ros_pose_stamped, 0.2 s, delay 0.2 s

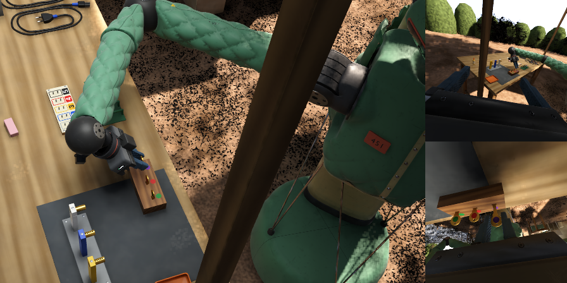R 488 -570 71, -47 45 -76, -67 -74 -2, 22. L 705 84 309, 10 -99 -7, -99 -9 -6, 110. Camera 1208 -213 1288, -58 -15 -80, -43 89 14
right_pose: {position: {x: 0.4883, y: -0.5700, z: 0.0710}, orientation: {x: -0.877, y: 0.332, z: 0.320, w: 0.135}}
right_gripper: {position: 0.0224}
left_pose: {position: {x: 0.7049, y: 0.0841, z: 0.3095}, orientation: {x: 0.528, y: -0.507, z: 0.518, w: 0.443}}
left_gripper: {position: 0.1100}

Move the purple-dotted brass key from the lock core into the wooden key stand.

right_pose: {position: {x: 0.4886, y: -0.5699, z: 0.0602}, orientation: {x: -0.877, y: 0.332, z: 0.320, w: 0.135}}
right_gripper: {position: 0.0124}
left_pose: {position: {x: 0.7051, y: 0.0841, z: 0.3093}, orientation: {x: 0.528, y: -0.507, z: 0.518, w: 0.443}}
